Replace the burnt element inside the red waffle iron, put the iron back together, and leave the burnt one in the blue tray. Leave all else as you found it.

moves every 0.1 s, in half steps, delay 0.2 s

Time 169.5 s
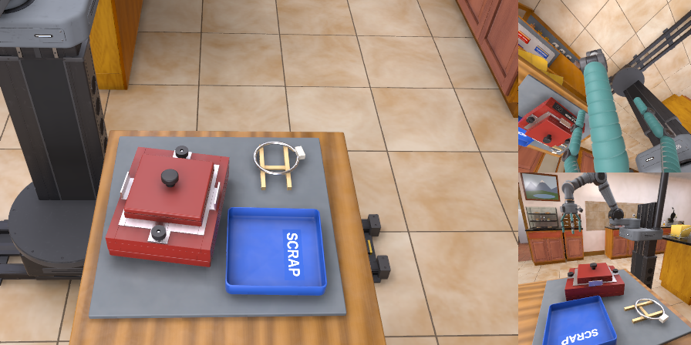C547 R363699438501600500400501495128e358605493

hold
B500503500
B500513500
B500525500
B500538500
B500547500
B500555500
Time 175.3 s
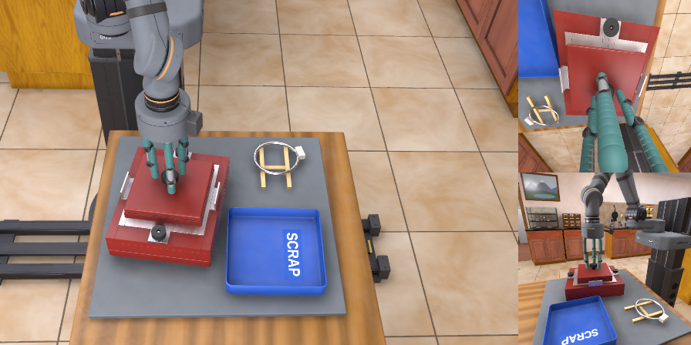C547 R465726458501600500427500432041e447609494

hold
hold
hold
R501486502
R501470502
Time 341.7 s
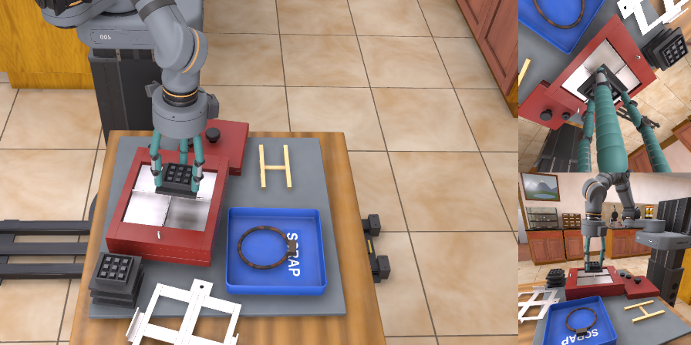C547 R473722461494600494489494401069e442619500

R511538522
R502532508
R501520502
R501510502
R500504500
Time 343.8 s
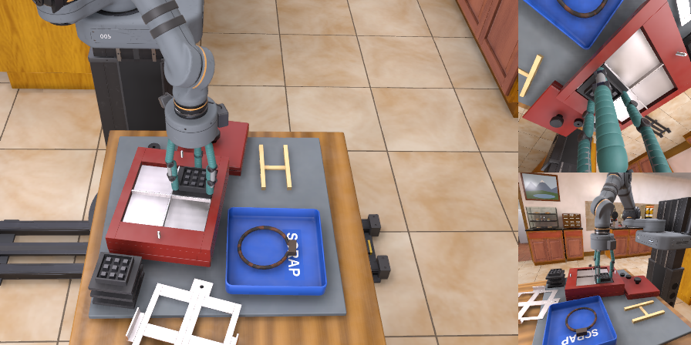C547 R477736467500600500489500401069e443626498

R500502500500500500514
hold
hold
hold
R500498500
R500488500
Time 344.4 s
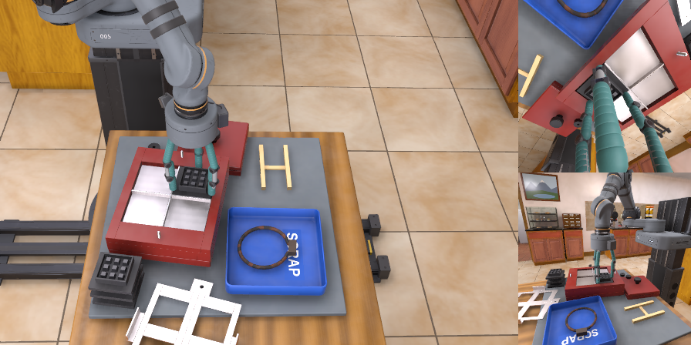C547 R477736467500600500489500401083e443626498

R500474500
R496452495
R492432486
R482426466
R469434444
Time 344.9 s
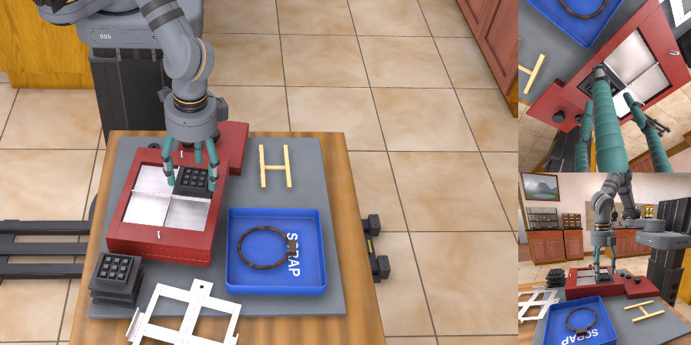C547 R477728466500600500488500401083e440621500

R457460425
R452482414
R449498411
R451504408
R451506410
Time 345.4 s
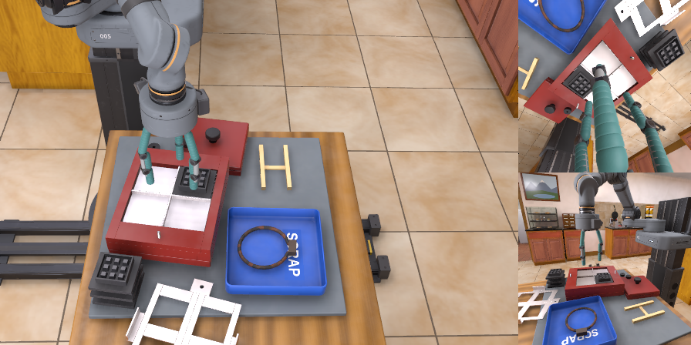C547 R467716448501600501489501401083e434621491

R449506411498498501500
R449506409
R450508413
R453520416
R457536423
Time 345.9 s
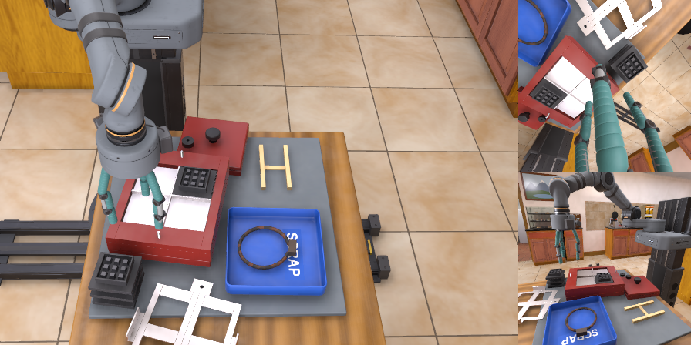C547 R453717424501600501490501401083e431632475

R472552446
R485558471
R494548487
R499534496
R499520498e498514499
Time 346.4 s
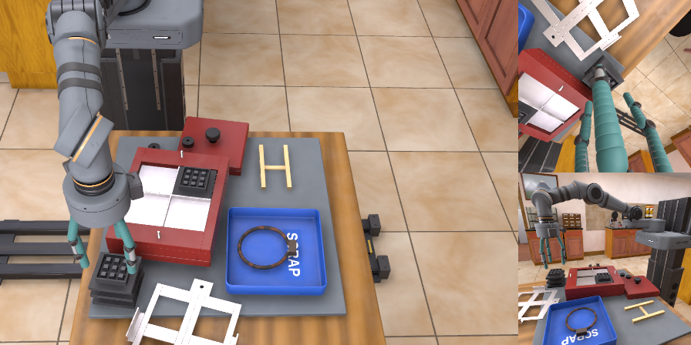C547 R445729409501600501490501401083e431646465

R500512500e496510501
R500506500
hold
hold
R500506500
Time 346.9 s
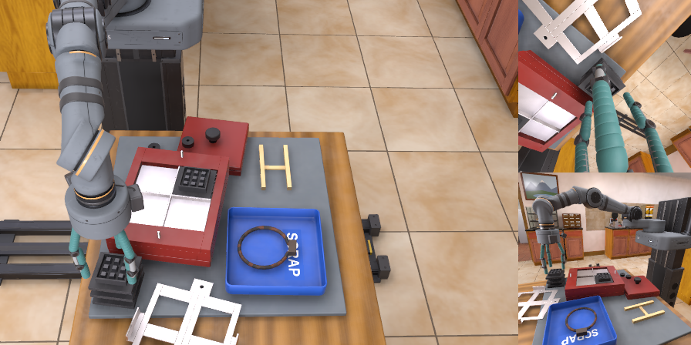C547 R445733409501600500490500401083e430648465

R500514500
R500518500
R500516500
R500512500
R500508500500500500476
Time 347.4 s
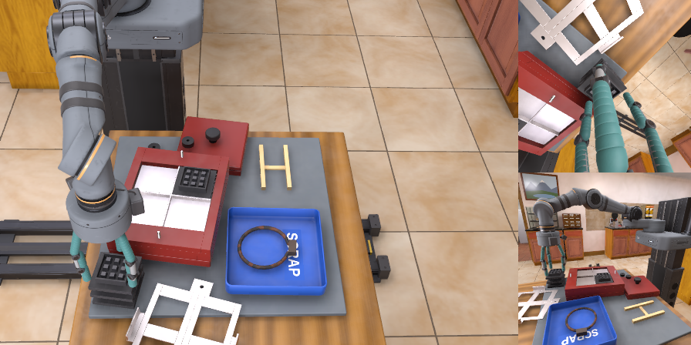C547 R445736409501600500490500401083e430650465

R500506500
hold
R500502500
hold
hold
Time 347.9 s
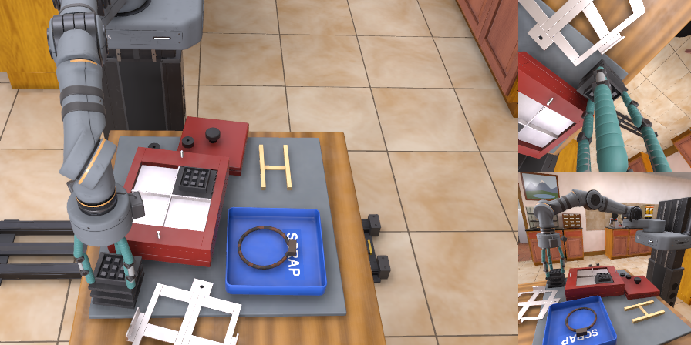C547 R445738409501600500490500401070e430651464

hold
hold
R500488500
R501470504
R504446520
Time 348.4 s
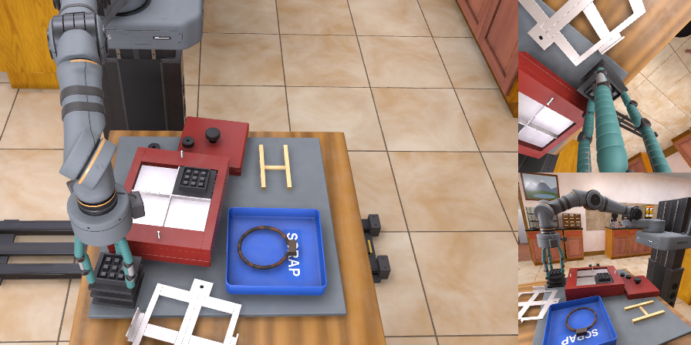C547 R445737409501600500490500401069e430650464

R508432543
R513444573498500499500
R517468595497500497500
R519482609499500496500e477438579
R520488611501500496500
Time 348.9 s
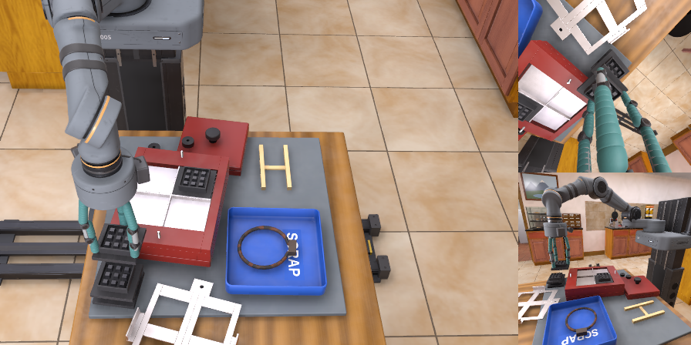C547 R447725423501600497490497401069e427631478

R521494610501500496500
R521494608499500496500
R521492608499500496500
R518494607
R516512593501500498500
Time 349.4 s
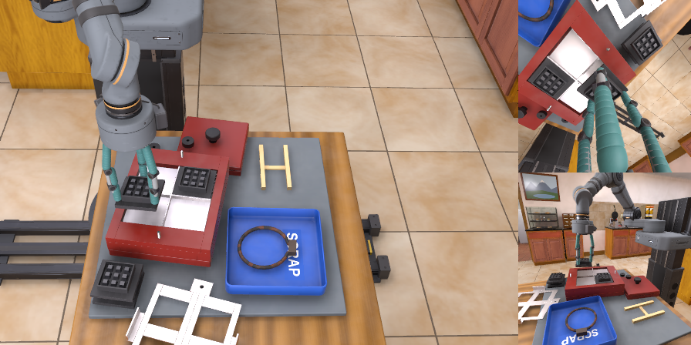C547 R453722453505600494489494401069e423618500

R514528571499500498500
R507536540
R503534516
R501524502
R500514500
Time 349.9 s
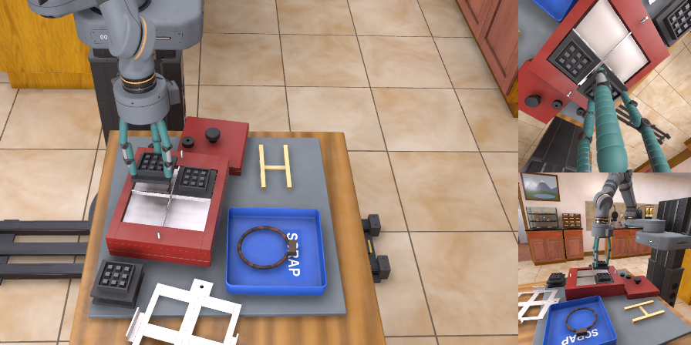C547 R456729469506600493489493401069e424616508

hold
hold
hold
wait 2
R500502500
R500506500
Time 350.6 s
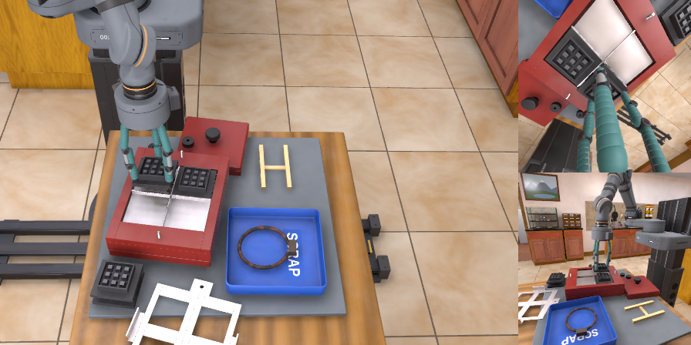C547 R456731469506600493489494401069e425617507

R497508503
R493510506
R497512503506500505500
R503512497511500509500
R505512494511498509500
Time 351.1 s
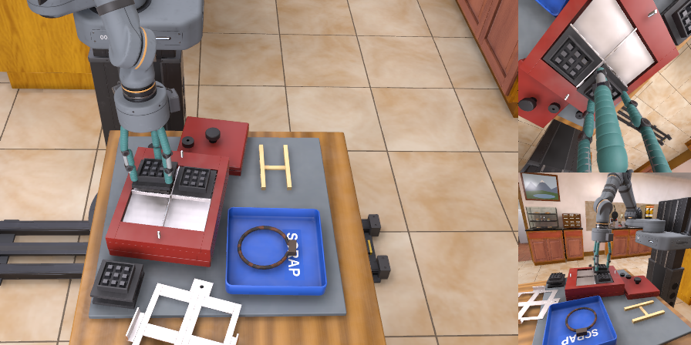C547 R455733470506600493489494401069e426619506

R503510497
R499504502
R499500502500500500500
hold
hold
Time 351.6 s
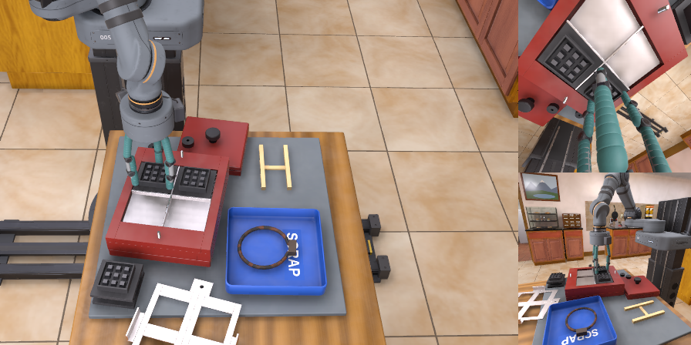C547 R455736469501600499490500400069e429621502

hold
hold
R500500500500500500515
hold
hold
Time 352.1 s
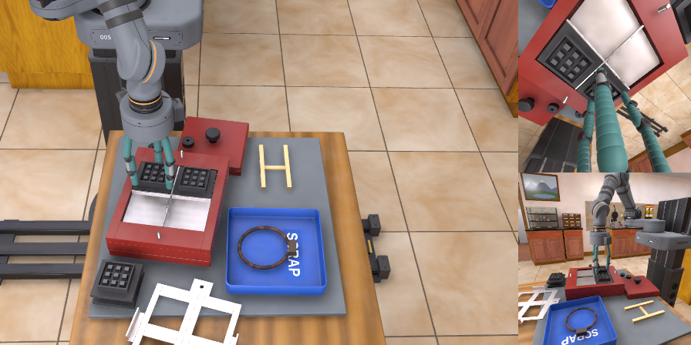C547 R456736469500600500490500400070e429621502

hold
hold
hold
R500492500
R500482500
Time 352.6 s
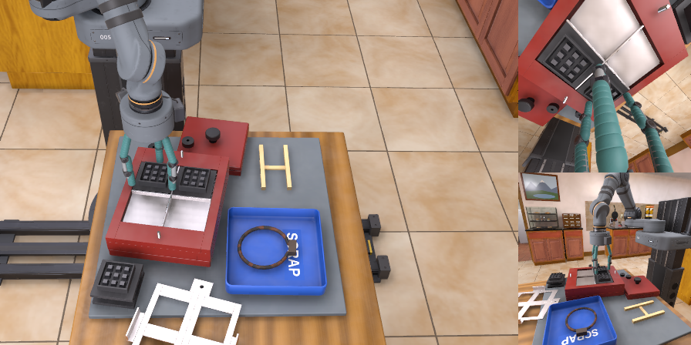C547 R456736469500600500490500400084e429621502

R499462496
R497438488
R492428467
R489440439
R486466415
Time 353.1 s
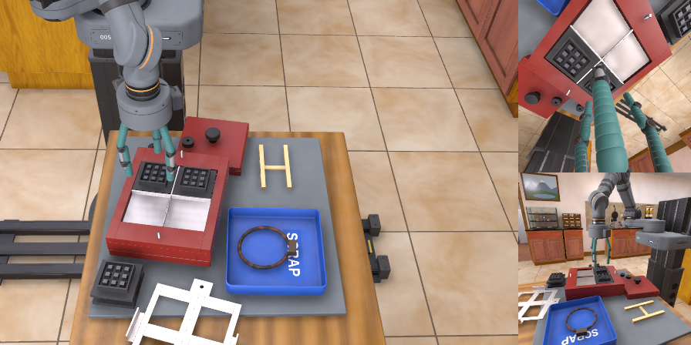C547 R455723466501600500490500400084e426615504

R484496401e503534439
R480516395501502502500e507548429
R480524395e507554429
R480526395
R483526397
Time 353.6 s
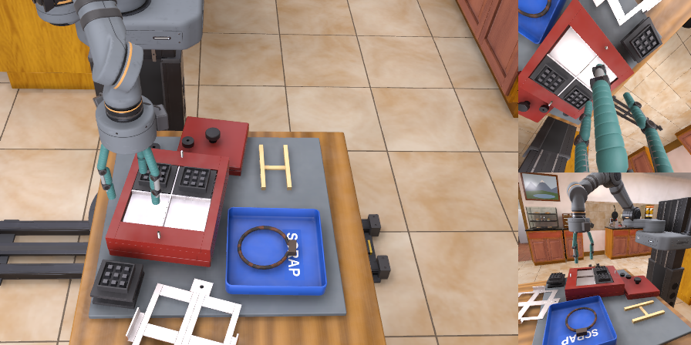C547 R450721440500600501489501401084e426624487

R483526397
R483530397
R483538411
R487552435
R493554462
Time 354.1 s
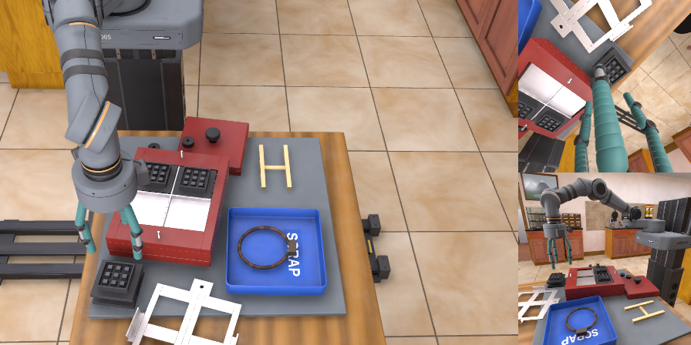C547 R445729414501600502489502401084e430642468

R497544484
R499530496
R501518498
R501510498
hold
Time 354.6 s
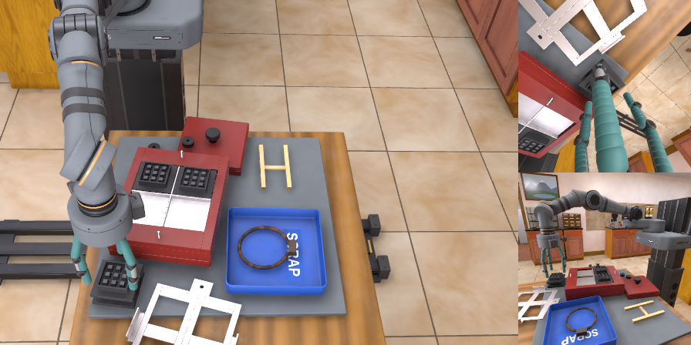C547 R445739409500600501489501401084e431652464

hold
hold
R498506501
R498514501
R500518500
R500516500
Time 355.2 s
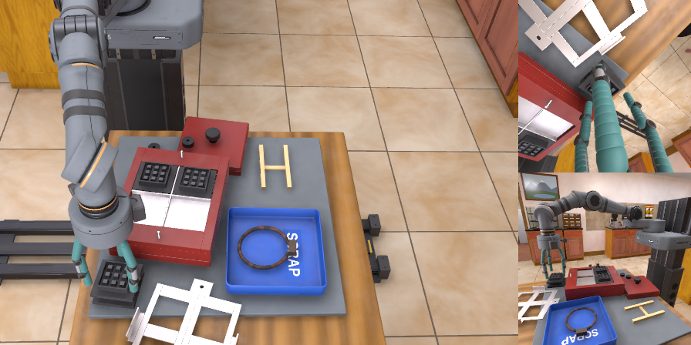C547 R444740409500600500489500401084e431652464

R500512500
R500508500500500500475
R500506500
R500504500
hold
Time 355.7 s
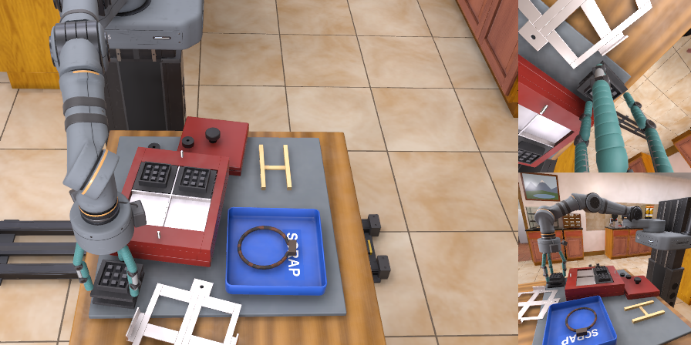C547 R444744409500600500490500401082e431654463

hold
hold
hold
hold
R500490500
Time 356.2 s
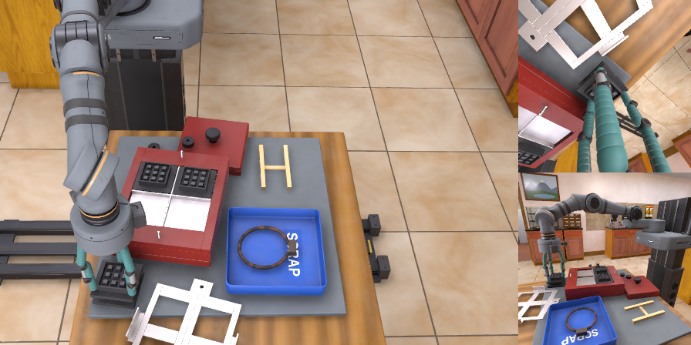C547 R444744409500600500490500401070e431654463

R501476502
R506450505
R513430515
R526424532502500501500e509446524
R541432549503500503500e518446532
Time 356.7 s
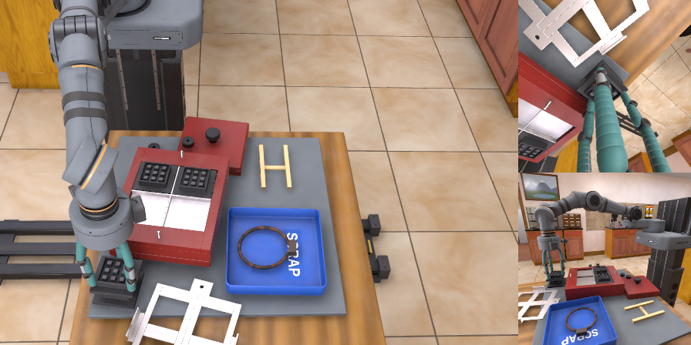C547 R445737409500600500489500401069e431647466

R554452564505500503500
R561470574505500503500
R564484577506500505500
R564490577507500504500
R566494577507500502500
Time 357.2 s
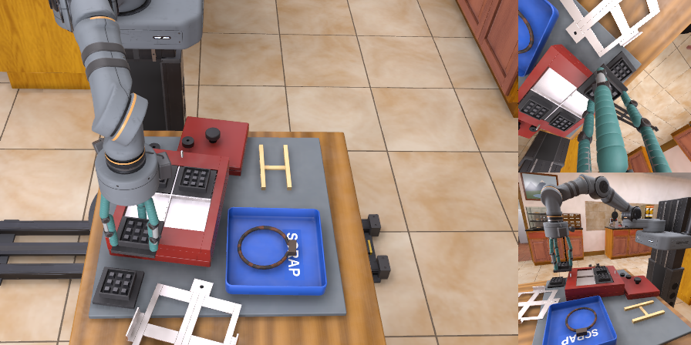C547 R458723425498600502489502401069e438634476

R563498575505500503500
R549514561
R533532541504500501500
R514538519
R506532505
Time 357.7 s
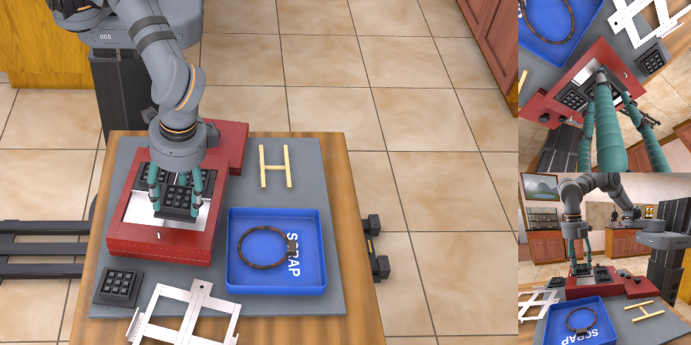C547 R474725444495600506489505401069e446631483

R500518500
R501508502
R500504500
hold
hold
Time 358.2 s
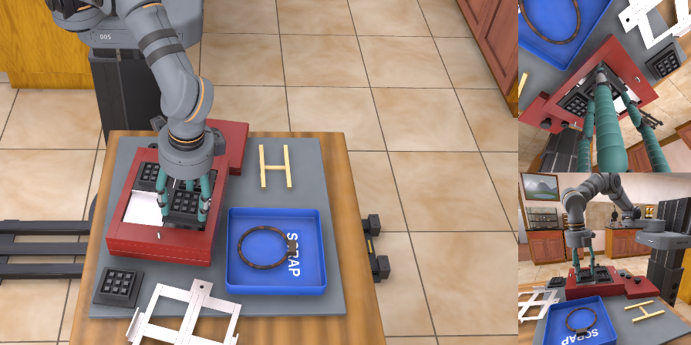C547 R475731445495600507489507401069e447634483

hold
hold
R501502502
R501506502
R501508498
R505510494498500499500
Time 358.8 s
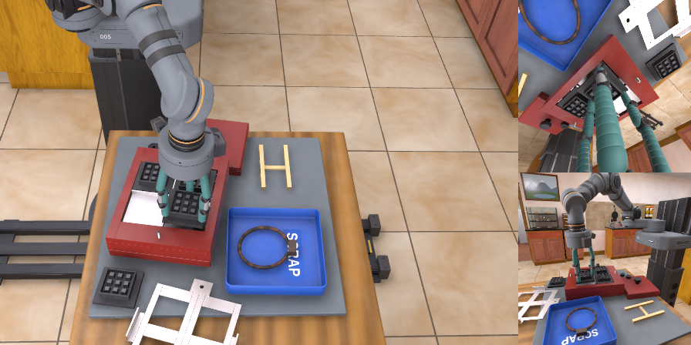C547 R475732445495600507489507401069e447634483

R502512499493500496500e487508512
R497510505489500491500e471500523
R495508506491500490500e476494517
R497508503e490494507
R500506500499500498500
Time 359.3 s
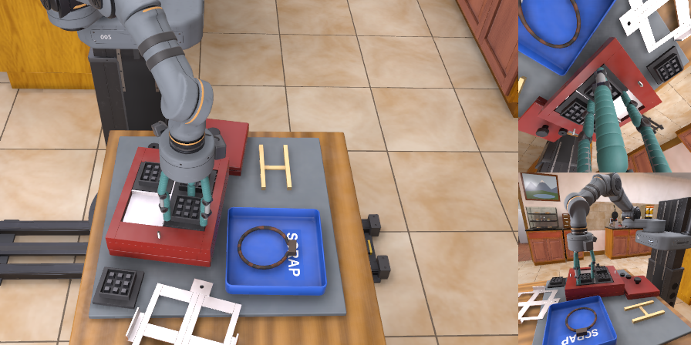C547 R475735445499600501489501401069e443635486

hold
hold
R500502500500500500515
hold
hold
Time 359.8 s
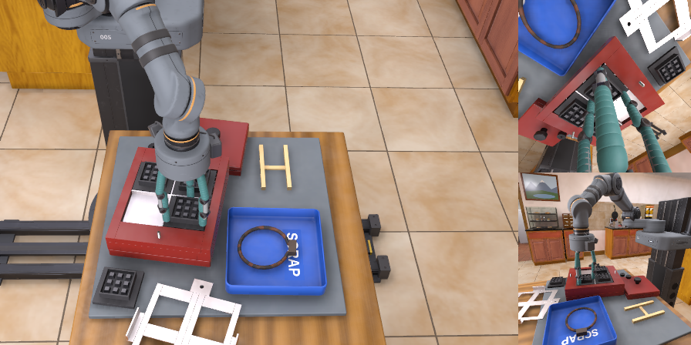C547 R475736445500600500489500401069e443634486

hold
R500496500
R500488500
R498474499
R494450493
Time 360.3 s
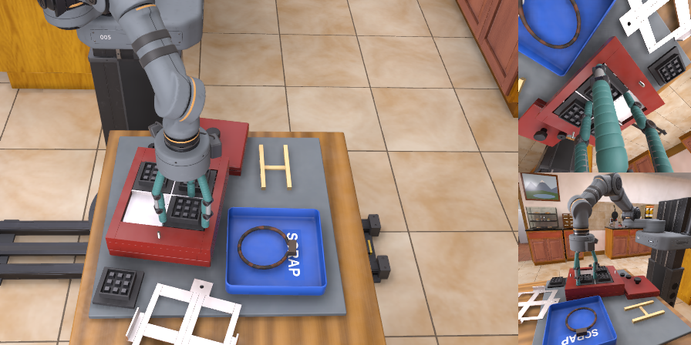C547 R475736445500600500489500401084e443634486

R488430487
R474428468
R458438448
R443464431
R436488423
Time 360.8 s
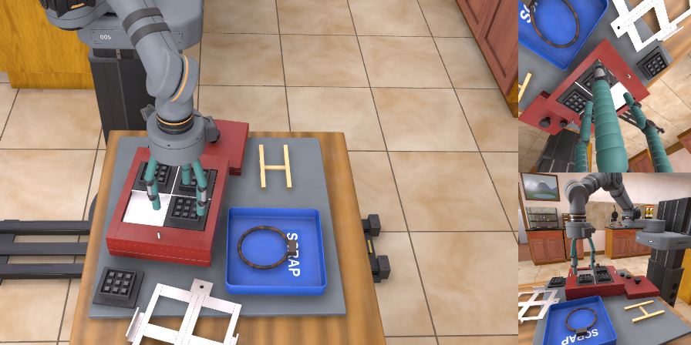C547 R471720440501600500489500401084e439627485

R433504419
R434514421
R437530425
R443546431
R456568448
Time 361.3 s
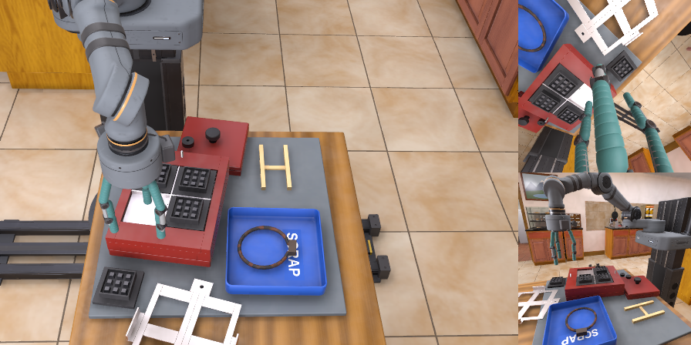C547 R453719419501600501489501401084e433636472

R470586463
R486584479
R495574491
R501554498e497536497
R502536499
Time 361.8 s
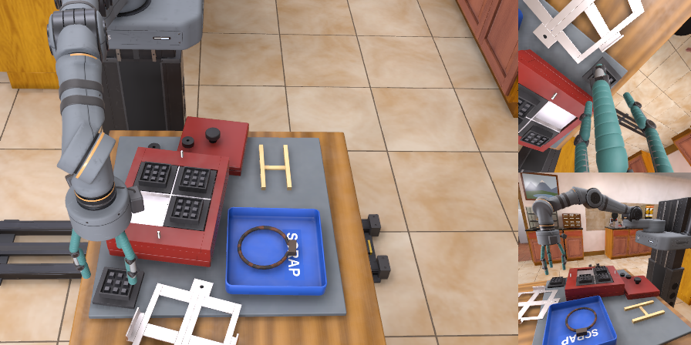C547 R444738409501600501489501401084e431652464

R500522500
R500514500
hold
hold
hold
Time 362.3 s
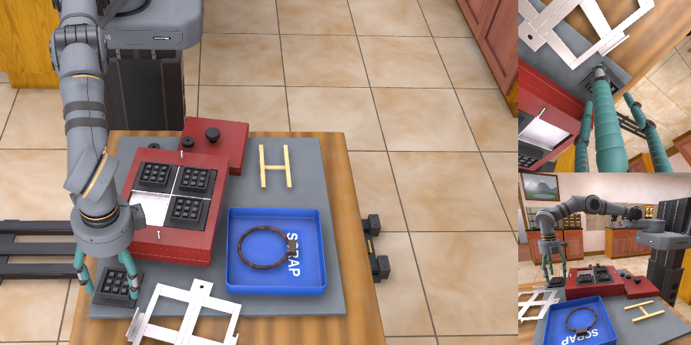C547 R444746409500600500489500401084e430656463

R500508500
R502514501
R502516499
R500516500
R500514500
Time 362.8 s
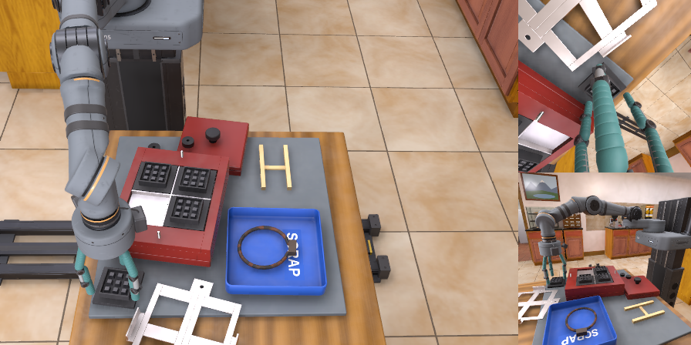C547 R445748409500600500489500401084e431658463

R500508500500498500475
R500504500
R500504500
hold
hold
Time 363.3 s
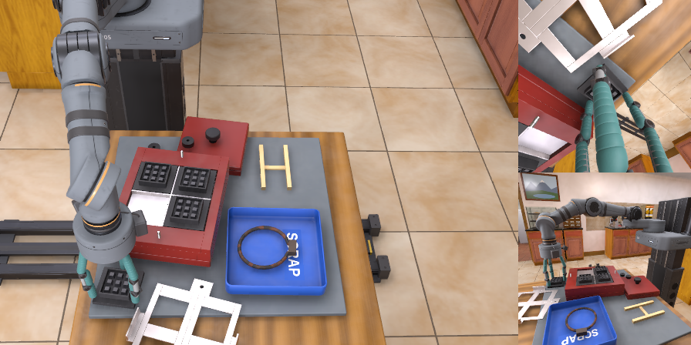C547 R445751409500600500490500401073e431659463

hold
hold
hold
R502490499
R500474500
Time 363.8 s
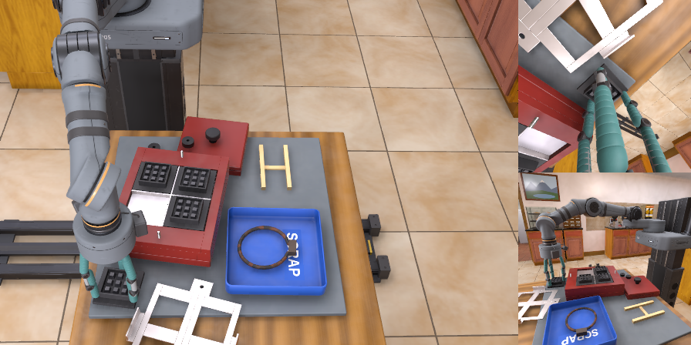C547 R444751409500600500490500400069e431659463

R501450502
R501428510
R503416526502502499500
R508414541503502497500
R515424560503500497500
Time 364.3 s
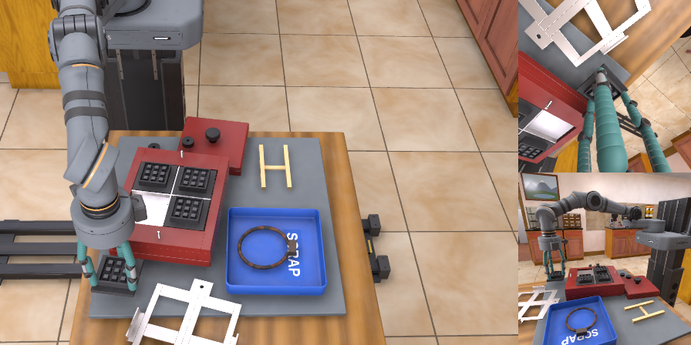C547 R445737411501600500490500401069e430648466

R518438578505500496500
R522454589505500496500e484438561
R521468594507500494500
R522484598507498494500
R520498592507498494500
